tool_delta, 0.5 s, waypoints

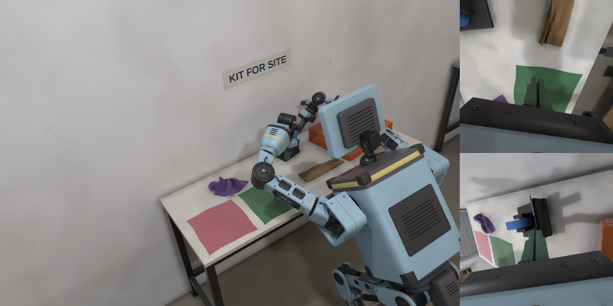R 248 1086 1738, -57 81 -14, 62 53 58, 1. L 150 1060 1451, -2 100 0, 41 1 -91, 2. Base. Camera 1213, -7 56 82, 99 13 0

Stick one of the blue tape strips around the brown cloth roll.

R500487501500500500499 L500500500500500500504 B500500500
